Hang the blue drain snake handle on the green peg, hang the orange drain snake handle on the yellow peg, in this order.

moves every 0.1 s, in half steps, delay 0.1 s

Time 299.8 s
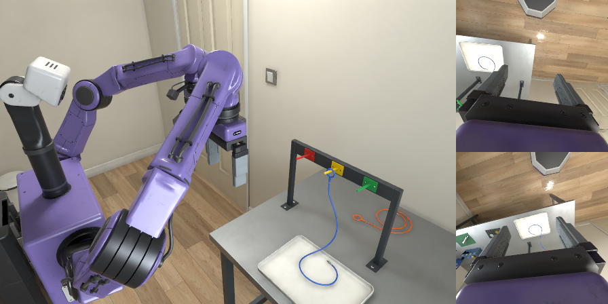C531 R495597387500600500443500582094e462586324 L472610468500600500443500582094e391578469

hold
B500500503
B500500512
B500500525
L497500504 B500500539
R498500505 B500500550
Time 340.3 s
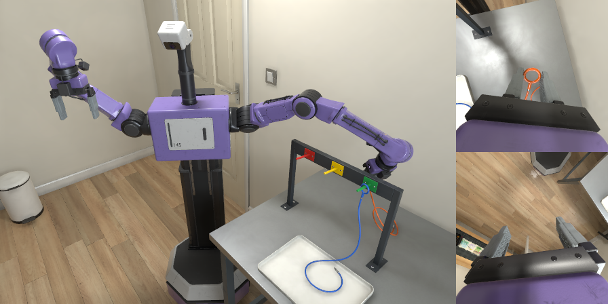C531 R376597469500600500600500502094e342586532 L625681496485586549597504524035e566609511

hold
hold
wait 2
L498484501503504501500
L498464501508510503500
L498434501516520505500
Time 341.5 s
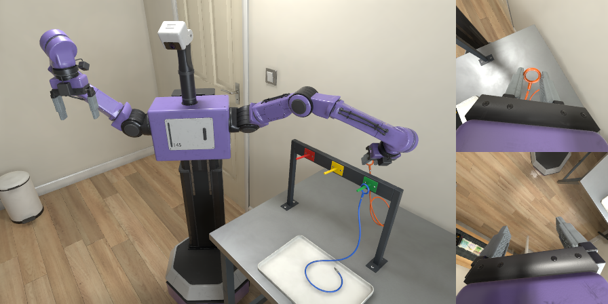C531 R376597469500600500600500502094e342586532 L625657496495574567600508499035e561603509

L497376508528536502500
L497376508527536500500
L497376508526538498500
L497376508525538496500
L497376508525538496500
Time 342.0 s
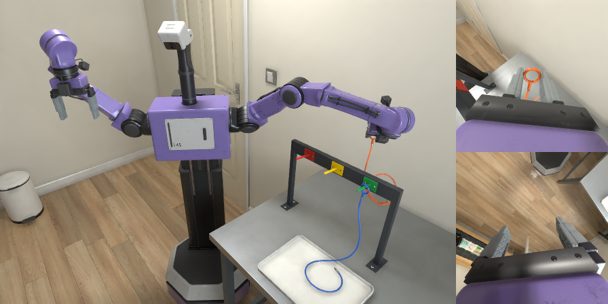C531 R376597469500600500600500502094e342586532 L625629498517560579595511472035e552593510

L496378506525538496500e464448532
L496378506525538496500e470450538
L496378505524538494500e469452540
L495376503524538494500e459458534
L490378498524538494500e456460533
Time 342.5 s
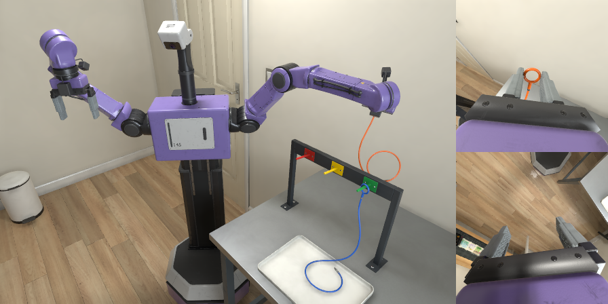C531 R376597469500600500600500502094e342586532 L624604499539545580585515450035e546584516

L480378492525538496500e456462533
L467380483525538496500e447462527
L449388470523534497500
L430400459521530498500
L415420447520524499500
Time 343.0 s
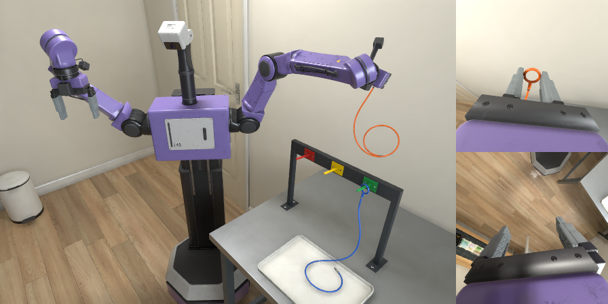C531 R376597469500600500600500502094e342586532 L617578496562530572568525431035e535576522

L404442439515518499500
L396466432513510500500
L392482429509506500500
L391492428507502501500
L389498428505502502500e431530439
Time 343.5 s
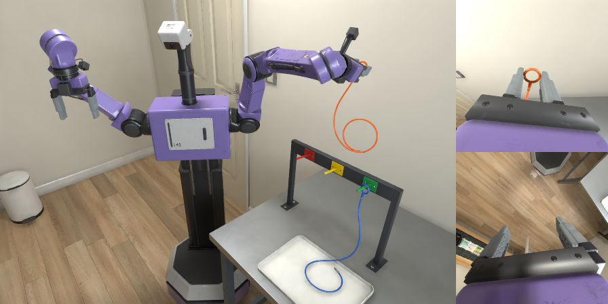C531 R376597469500600500600500502094e342586532 L593567480570522568560533427035e518575515

L389502428505500502500
L390508430505500502500
L395522430507500501500
L403542433507500501500
L418568441507500501500
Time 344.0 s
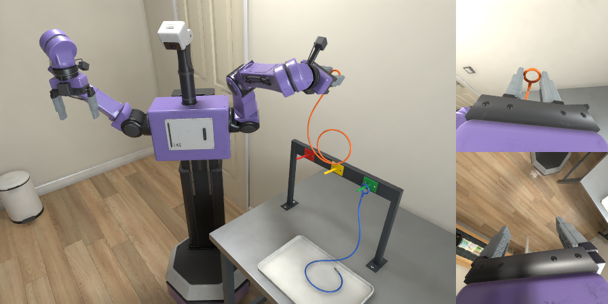C531 R376597469500600500600500502094e342586532 L571570465571520568559536428035e506583504

L434590450504500500500
L458610465504500500500
L477622478502502499500e469514496
L495630489e487502502
L504630495500502500500e500498500
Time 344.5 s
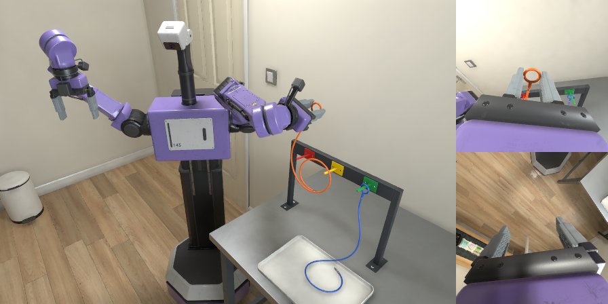C531 R376597469500600500600500502094e342586532 L559595455572516568559539429035e495591498

L508630498502500499500e504506491
L508630498
L507632496502500499500
L509632495e511528474
L509630495502502499500e523530470
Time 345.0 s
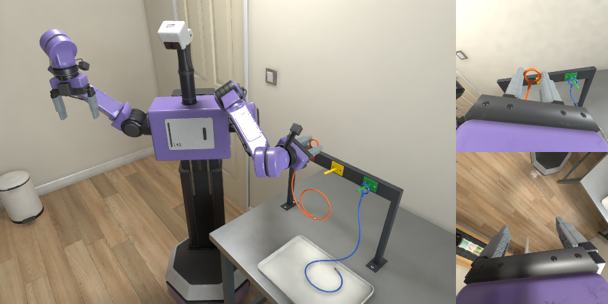C531 R376597469500600500600500502094e342586532 L561621455572514568559539429035e496593495

L511628499e526532471
L520618508
L530600519499502498500
L535568525
L532540524
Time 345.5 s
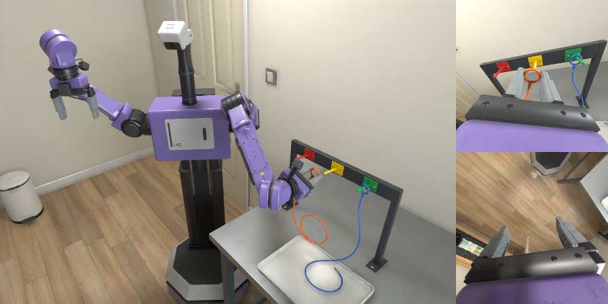C531 R376597469500600500600500502094e342586532 L566649457573513567559539429035e501601489

L520516517
L509504509
hold
hold
hold
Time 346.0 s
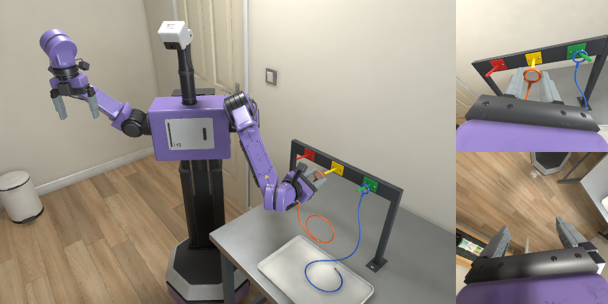C531 R376597469500600500600500502094e342586532 L569651459573513567559538429035e503600489

hold
hold
hold
hold
hold
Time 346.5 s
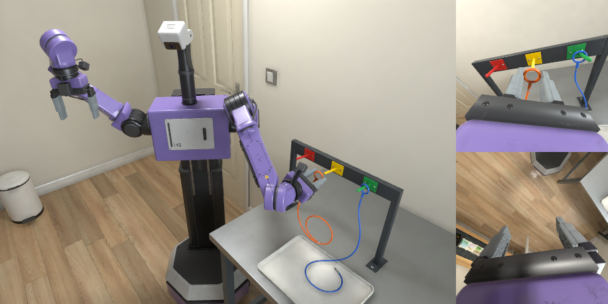C531 R376597469500600500600500502094e342586532 L569651459573513567559538429035e503600489

hold
hold
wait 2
L513504512
L528508524
L541512535
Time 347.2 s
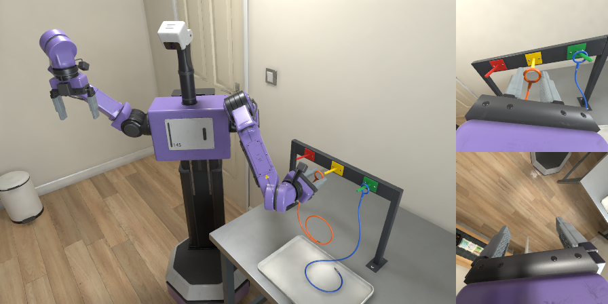C531 R376597469500600500600500502094e342586532 L570652460573513567559538429035e504599489

L547512539
L550512540
L550512540
L541514533
L531516525
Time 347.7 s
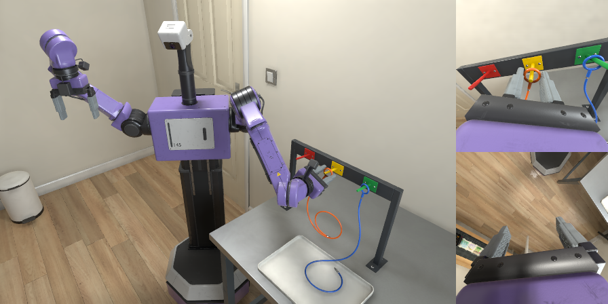C531 R376597469500600500600500502094e342586532 L580654468573513567559538429035e508597491

L516512514
hold
L501502502
L500500500
hold
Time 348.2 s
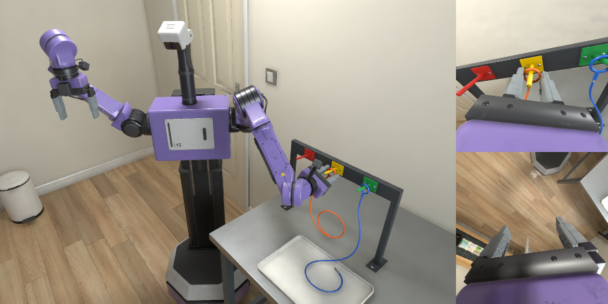C531 R376597469500600500600500502094e342586532 L583656471573513567559538429035e511596491

hold
hold
hold
L500500500500500500525
hold
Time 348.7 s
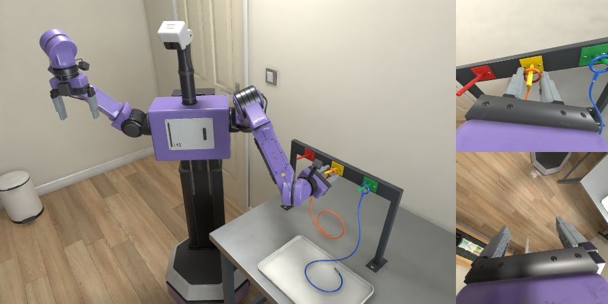C531 R376597469500600500600500502094e342586532 L583656471573513567559538429035e511596491

hold
hold
L496500497
L486498489e499502498
L472494476
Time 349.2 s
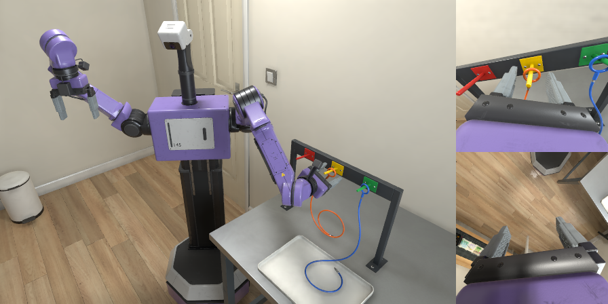C531 R376597469500600500600500502094e342586532 L582656470573513567559538429060e511596491

L453490457
L437488442
L430488437
L433490440
L447492453
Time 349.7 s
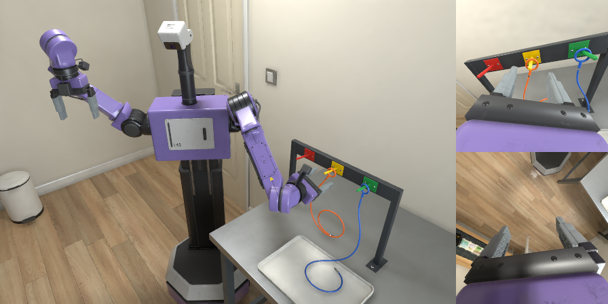C531 R376597469500600500600500502094e342586532 L571654460573513567559538429060e505600489

L463494467
L483496484
hold
hold
L500500500
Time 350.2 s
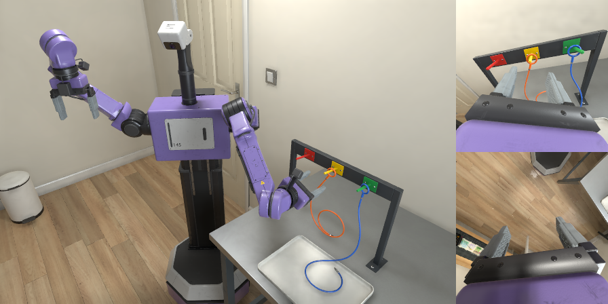C531 R376597469500600500600500502094e342586532 L565653454573513567559538429060e501605487

hold
hold
hold
hold
hold
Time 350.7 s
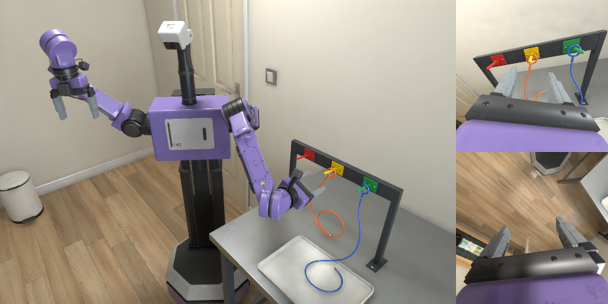C531 R376597469500600500600500502094e342586532 L565653454573513567559538429060e501605486

hold
hold
hold
hold
hold
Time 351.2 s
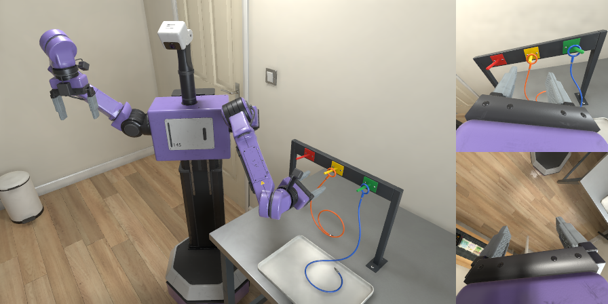C531 R376597469500600500600500502094e342586532 L565653454573513567559538429060e501605486

done
